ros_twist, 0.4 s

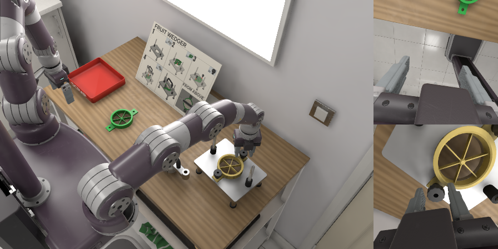R 609 -215 1015, 1 0 -100, -74 67 -1, 44. L 239 399 1155, 0 1 -100, 0 -100 -1, 94. Base. Camera -82 -601 2129, 44 45 -78, 71 -70 0

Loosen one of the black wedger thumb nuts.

right_twist: {linear: {x: 0.000, y: 0.000, z: 0.000}, angular: {x: 0.00, y: 0.01, z: 0.01}}
right_gripper: {position: 0.000}
left_twist: {linear: {x: 0.000, y: 0.000, z: 0.000}, angular: {x: 0.00, y: 0.00, z: 0.00}}
left_gripper: {position: 0.094}
cmd_vel: {linear: {x: 0.000, y: 0.000}, angular: {z: 0.000}}
